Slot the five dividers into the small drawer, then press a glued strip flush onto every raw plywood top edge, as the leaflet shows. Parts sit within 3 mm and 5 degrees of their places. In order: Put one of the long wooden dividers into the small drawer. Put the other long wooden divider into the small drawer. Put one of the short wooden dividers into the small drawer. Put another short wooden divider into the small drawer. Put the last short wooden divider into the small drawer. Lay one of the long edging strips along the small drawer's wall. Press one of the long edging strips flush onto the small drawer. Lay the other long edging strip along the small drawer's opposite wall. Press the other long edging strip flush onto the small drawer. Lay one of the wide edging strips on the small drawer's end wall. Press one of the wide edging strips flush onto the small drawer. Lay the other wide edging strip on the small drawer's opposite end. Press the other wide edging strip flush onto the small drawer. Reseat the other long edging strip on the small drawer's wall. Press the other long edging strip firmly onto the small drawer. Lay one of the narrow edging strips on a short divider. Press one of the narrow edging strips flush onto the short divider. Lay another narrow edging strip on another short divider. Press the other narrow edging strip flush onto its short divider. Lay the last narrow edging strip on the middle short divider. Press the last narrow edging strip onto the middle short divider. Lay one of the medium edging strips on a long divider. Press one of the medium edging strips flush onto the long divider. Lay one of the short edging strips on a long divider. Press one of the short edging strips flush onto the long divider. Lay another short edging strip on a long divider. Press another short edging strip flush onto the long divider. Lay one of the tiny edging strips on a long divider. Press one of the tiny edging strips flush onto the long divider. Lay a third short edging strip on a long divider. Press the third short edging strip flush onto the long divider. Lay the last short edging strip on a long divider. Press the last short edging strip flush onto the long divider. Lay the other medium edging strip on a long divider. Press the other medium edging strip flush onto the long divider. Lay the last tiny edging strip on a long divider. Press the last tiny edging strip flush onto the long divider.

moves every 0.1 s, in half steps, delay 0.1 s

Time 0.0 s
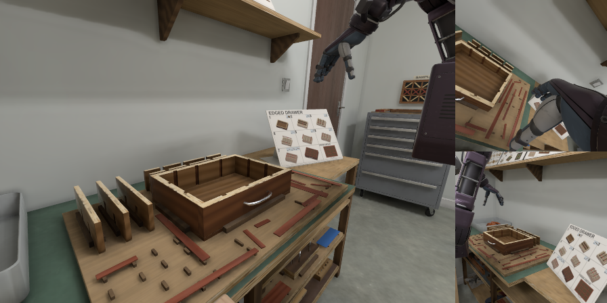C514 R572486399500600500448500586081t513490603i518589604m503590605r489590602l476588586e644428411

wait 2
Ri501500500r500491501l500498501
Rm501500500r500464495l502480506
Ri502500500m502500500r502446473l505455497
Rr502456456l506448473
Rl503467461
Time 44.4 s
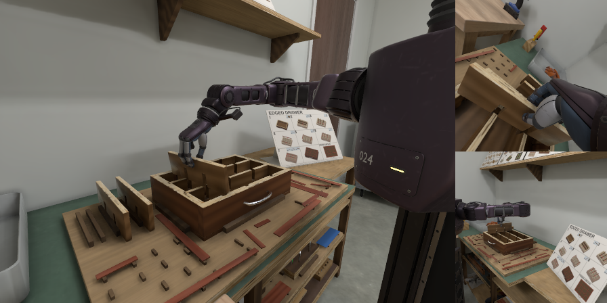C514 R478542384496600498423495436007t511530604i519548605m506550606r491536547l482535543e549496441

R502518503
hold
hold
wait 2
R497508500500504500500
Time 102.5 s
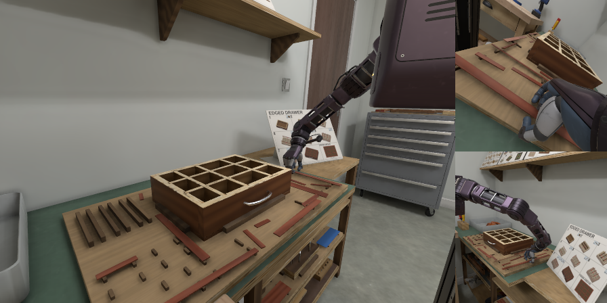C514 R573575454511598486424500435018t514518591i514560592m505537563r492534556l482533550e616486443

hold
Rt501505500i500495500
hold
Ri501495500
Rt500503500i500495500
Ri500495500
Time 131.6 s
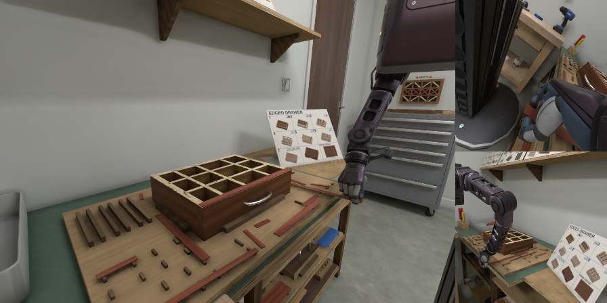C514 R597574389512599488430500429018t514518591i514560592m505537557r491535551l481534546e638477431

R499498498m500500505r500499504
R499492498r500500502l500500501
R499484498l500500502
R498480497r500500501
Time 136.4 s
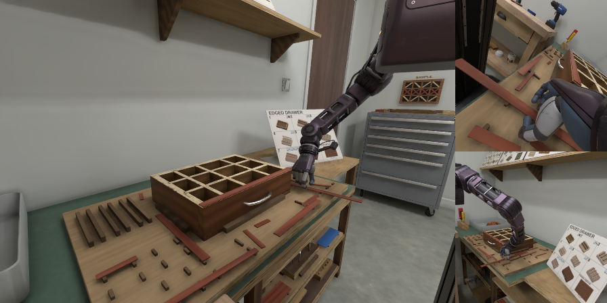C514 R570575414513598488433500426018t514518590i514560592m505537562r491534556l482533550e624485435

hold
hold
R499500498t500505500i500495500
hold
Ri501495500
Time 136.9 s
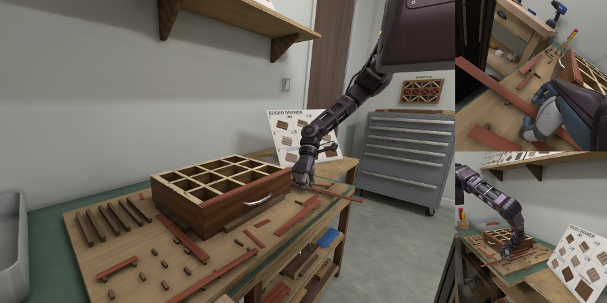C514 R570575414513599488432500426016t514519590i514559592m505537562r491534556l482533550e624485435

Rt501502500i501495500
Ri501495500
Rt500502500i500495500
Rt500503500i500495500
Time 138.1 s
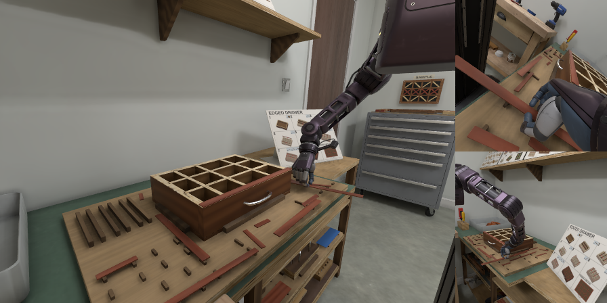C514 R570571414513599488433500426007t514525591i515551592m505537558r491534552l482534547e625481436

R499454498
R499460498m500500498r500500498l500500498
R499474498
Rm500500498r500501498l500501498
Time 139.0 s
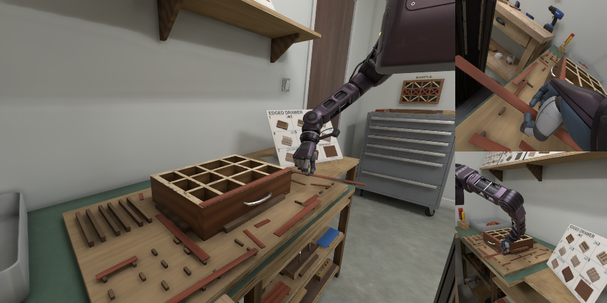C514 R570563414513599488432500426007t514524591i515550592m505538553r492535548l482535543e627476437

R492482499500502500500
R481464501500508500500
R455452505500522500500
R430456505502536499500
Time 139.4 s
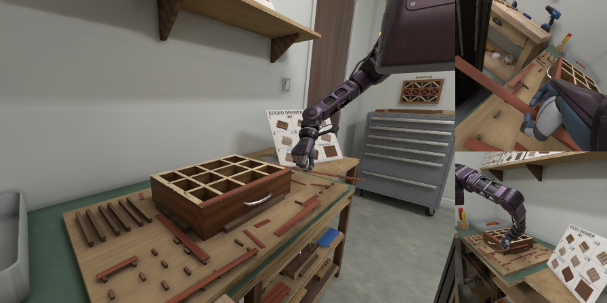C514 R568558415512599488430500429007t514524591i515550592m505538552r492535547l482535543e628475438

R403464508503548500500
R387476510501556502500
R380486511501562502500
R378492511501564502500
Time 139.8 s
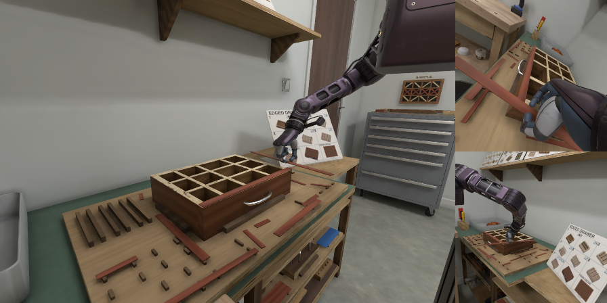C514 R548552417508599485410500456007t514524591i515550592m505538552r492535547l482535543e623475439

R379496510504562502500
R379498510504562502500
R379500510503562500500
R379500510503564500500
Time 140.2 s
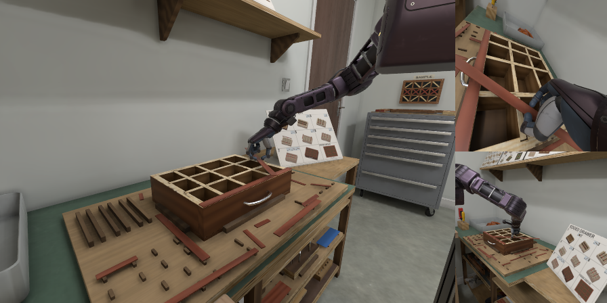C514 R524551420501599485400500497007t514524591i515550592m505538552r492535547l482535543e611484439

R379500510504564499500
R382502510504562499500
R379502510504562499500e385544449
R382502510503562498500
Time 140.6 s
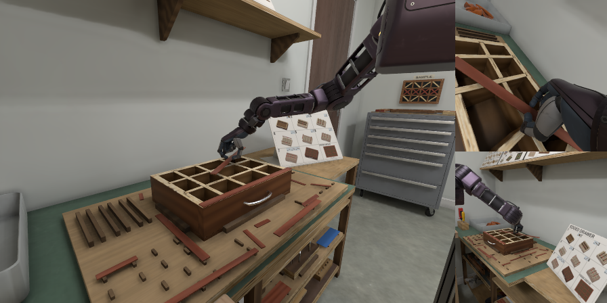C514 R500551422495599487408500539007t514524591i515550592m505538552r492535547l482535543e592497432

R394500509503556498500
R411504507503548498500
R438508502504534499500
R461512501503522500500
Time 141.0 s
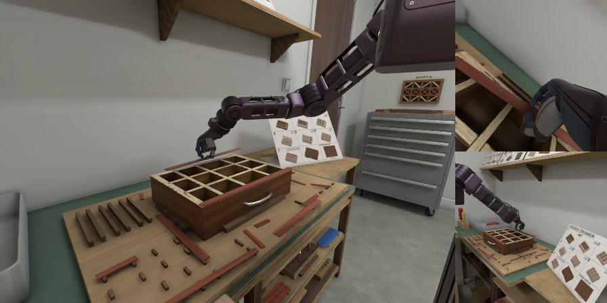C514 R478552425492599491429501570007t514524591i515550592m505538552r492535547l482535543e566501419

R483510500502510499500
hold
hold
hold
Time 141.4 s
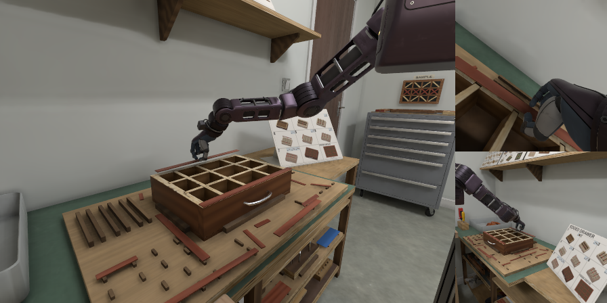C514 R476553425492599492432501574007t514524591i515550592m505538552r492535547l482535543e563501416

hold
R502502496501504502500
R504504495501506502500
hold
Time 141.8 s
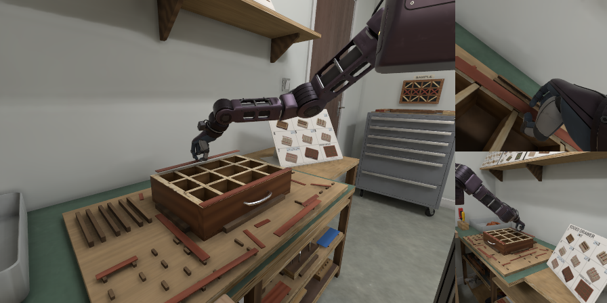C514 R476554425491599492434500575007t514524591i515550592m505538552r492535547l482535543e563502416

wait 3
R500498497
hold
hold
R500502497
R500504497
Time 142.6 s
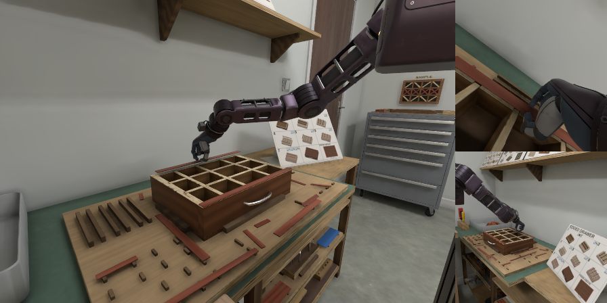C514 R476554425491599493434500575007t514524591i515550592m505538552r492535547l482535543e563502416

R499506496
R500506497
R500506497
R500506497
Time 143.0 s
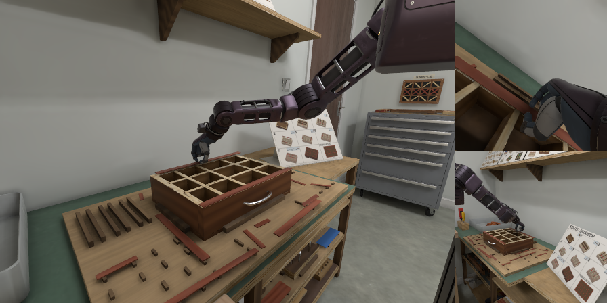C514 R476555425491599493434500575007t514524591i515550592m505538552r492535547l482535543e563502415

R500506497
R500504497
hold
R500502497t501505497i501495498r500501500
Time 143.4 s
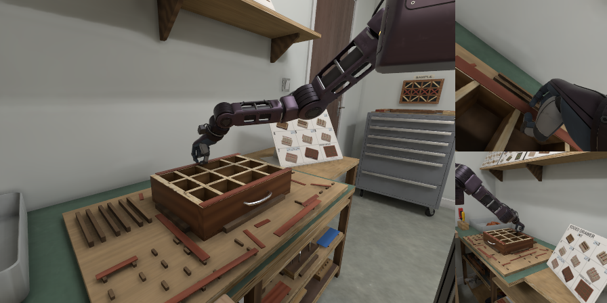C514 R476556425491599493434500575007t514525591i515551592m505538552r492536547l482535543e563503415

R500500497t500502499i500498499
R500498497t500499500i500501500r500499500
R500496497t500496501i500503500r500499500
R500494497t499494501i499505500
R508490494i499510499m500499504r500500503l500498502
R516486491t500497499i499507499m500498506r500499503l500499502
R522490487t500499499m500499506r500499506l500499503
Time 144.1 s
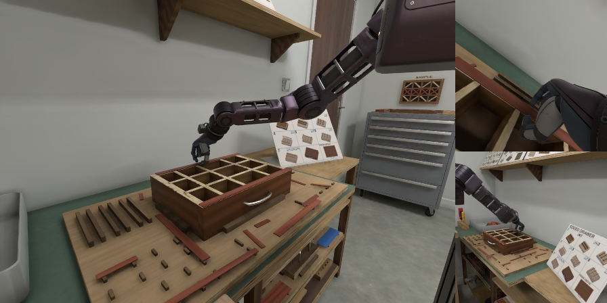C514 R477555424491599493434500575015t514519592i514556592m505538553r492535548l482535543e564503415

R526496484m500500505
R518504487m500500504l501498503
R508508494m500500503r500500502l501498503
R500514497
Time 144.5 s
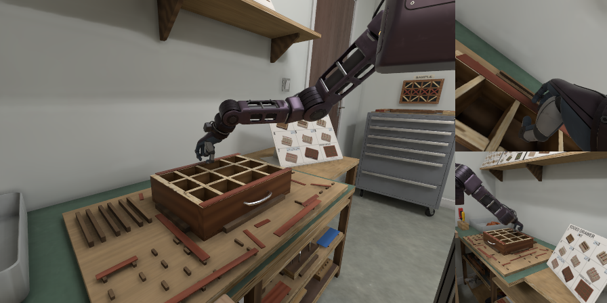C514 R481554422491599493434500575017t514518591i514560591m505536561r492534554l482533547e568504416

R499516498r500500501
R500512497r500500501l500500501
hold
R500508497l500501501
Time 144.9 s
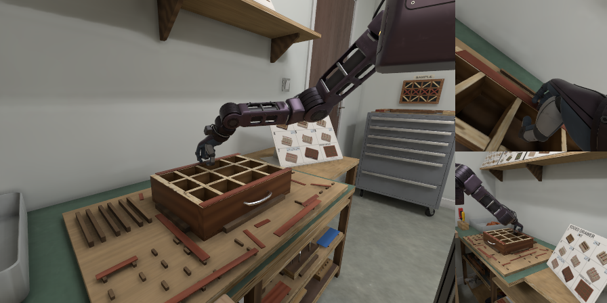C514 R481556422491599493434499575017t514518591i514560590m505536562r492534555l482532549e568505416

R500508497i499500502
hold
Ri499501503
hold
R505502494500496497500i499502504
R510492490500488497500e513492518
R520486483499472498500
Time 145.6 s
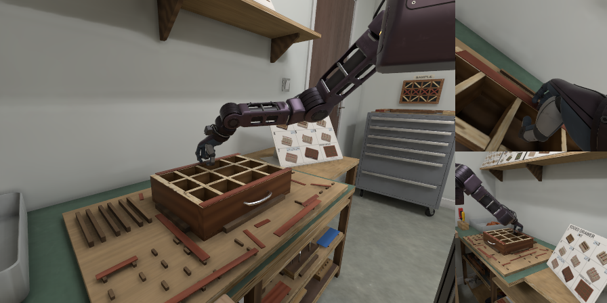C514 R481556422491599493434499575017t514518591i514560591m505536562r492534556l482533550e568505416

R531484475499456498500
R542482470497446500500i500499499
R544486466497442500500i500499498
R544490466498440501500
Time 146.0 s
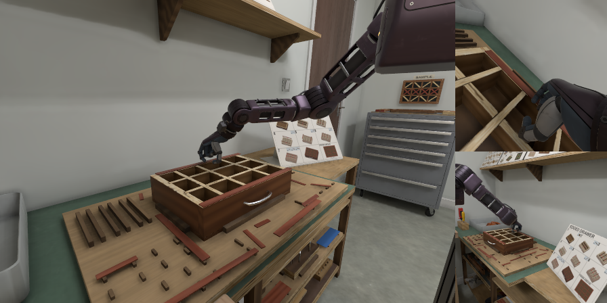C514 R487553418494599491416500555018t514518591i513562594m505536562r492534556l482533550e576503423

R543494467498438501500
R544496466498438501500
R544496466499438498500
R544498466499438498500e516458533
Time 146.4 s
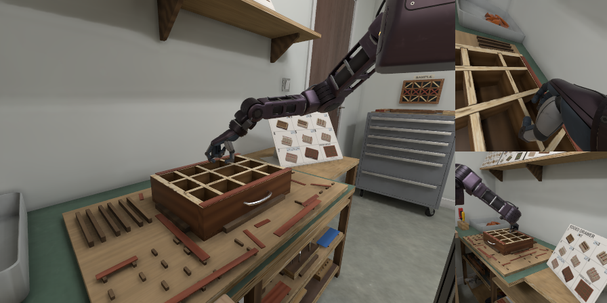C514 R496552411498599488401500516018t514518591i514561592m505536562r492534556l482533550e584498430

R543498467497438500500
R543498467497440500500
R544498466497438500500
R545498463499438498500
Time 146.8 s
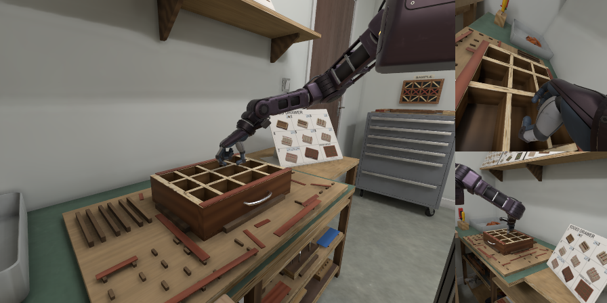C514 R506551404504599488405500469018t514518591i514561592m505536562r492534556l482533550e587489436

R543498464499438498500
R543498464499438498500
R544500466499438498500
R544500466499438498500
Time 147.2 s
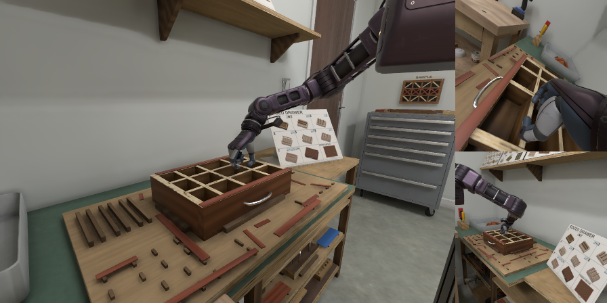C514 R514551398509599489423500437018t514518591i514561592m505536562r492534556l482533550e587487437

R544500466499438498500
R543500464500440500500
R543500464500440500500
R546500465499438498500
